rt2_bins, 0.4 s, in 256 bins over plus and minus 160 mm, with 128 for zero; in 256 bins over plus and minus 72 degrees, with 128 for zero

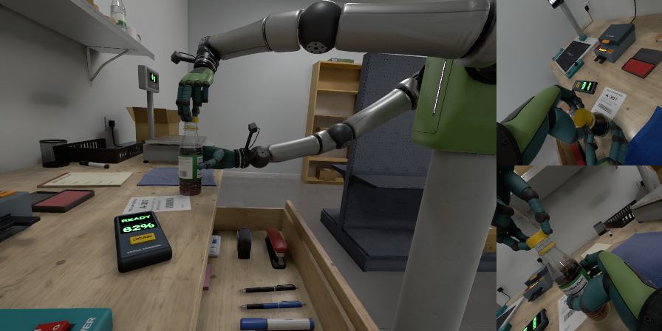R 710 233 244, 25 95 -20, 96 -21 17, 54, tips 15 11 124, 21 82 125, 4 79 125, -12 76 121, -28 78 110. L 711 239 370, 0 1 -100, 18 -98 -1, 33, tips 15 -22 124, 24 -70 125, 6 -70 125, -11 -43 56, -22 -42 50. Camera 352 763 376, 33 -92 -21, -94 -35 6

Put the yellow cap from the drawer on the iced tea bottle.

0 128 128 128 128 128 128 151 128 128 128 128 128 128 128 128 128 128 128 128 128 128 128 129 128 123 128 128 128 205 128 128 128 128 128 128 128 128 128 128 128 128 128 128 128
